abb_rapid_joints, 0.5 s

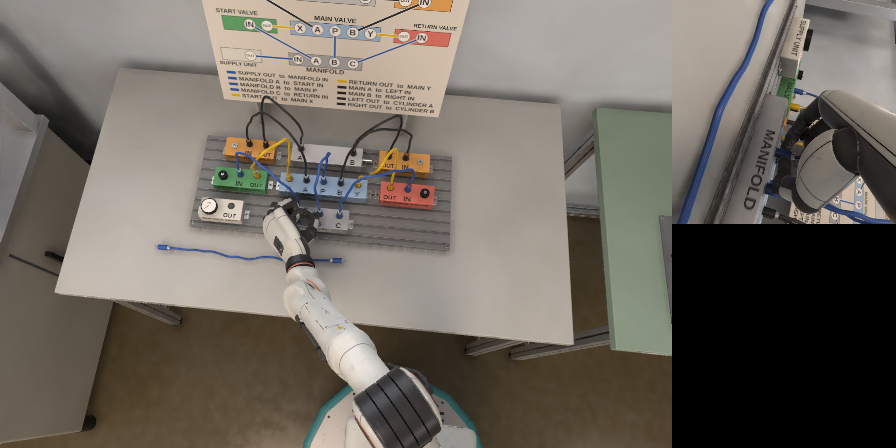R joints -40 28 118 -161 48 80, 672 346 59, 84 -31 -44, 38 92 7, 0, tips 23 54 152, 26 81 156, 9 64 89, -14 61 79, -31 59 72. Torso joints 469. Base. Camera 232 213 1230, 32 4 -95, 10 -99 0
MoveAbsJ [-40.1,27.7,118.2,-160.9,48.0,79.5], vmax, fine, tool0;
g_MoveTo 0.0;
Set_thumb [22.7,53.7,152.2];
Set_index [26.4,81.3,156.0];
Set_middle [8.9,63.9,88.7];
Set_ring [-14.3,61.1,79.3];
Set_little [-31.2,59.2,71.9];
Set_torso [469.1];
Set_base [0.0,0.0,0.0];

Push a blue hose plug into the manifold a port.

MoveAbsJ [-40.2,27.5,118.4,-160.7,48.5,79.1], vmax, fine, tool0;
Set_thumb [27.4,73.1,143.2];
Set_index [30.1,59.5,143.6];
Set_ring [-14.5,61.5,79.0];
Set_little [-30.5,59.1,72.0];
Set_base [0.0,-0.2,0.0];
